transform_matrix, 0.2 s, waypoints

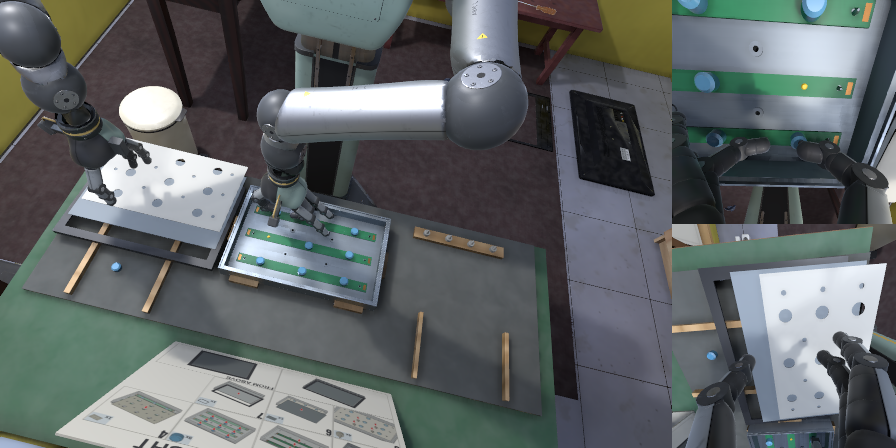R 449 -332 946, 1 0 -100, -100 0 -1, 73, tips 0 -44 151, 23 64 150, 0 47 152, -23 64 150. L 395 -12 866, 1 -2 -100, -2 -100 2, 26, tips 0 22 127, 23 -102 129, 0 -22 131, -23 -101 131. Base. Camera 792 114 1608, -48 -1 -88, -21 97 11
right matrix: -0.004 -1.000 0.008 0.449 -1.000 0.004 0.005 -0.332 -0.005 -0.008 -1.000 0.946; gripper: 0.073; thumb: 0.000 -0.044 0.151; index: 0.023 0.064 0.150; middle: 0.000 0.047 0.152; ring: -0.023 0.064 0.150
left matrix: 1.000 -0.023 0.009 0.395 -0.023 -1.000 -0.015 -0.012 0.009 0.015 -1.000 0.866; gripper: 0.026; thumb: 0.000 0.022 0.127; index: 0.023 -0.102 0.129; middle: 0.000 -0.022 0.131; ring: -0.023 -0.101 0.131
base: 0.000 0.000 0.000

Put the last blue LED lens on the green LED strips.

right matrix: -0.004 -1.000 0.007 0.450 -1.000 0.004 0.003 -0.332 -0.003 -0.007 -1.000 0.946; gripper: 0.126; thumb: 0.000 -0.072 0.146; index: 0.023 0.100 0.131; middle: 0.000 0.074 0.146; ring: -0.023 0.100 0.131
left matrix: 1.000 -0.020 0.004 0.394 -0.020 -1.000 0.000 -0.008 0.004 0.000 -1.000 0.856; gripper: 0.031; thumb: 0.000 0.027 0.135; ring: -0.023 -0.103 0.129
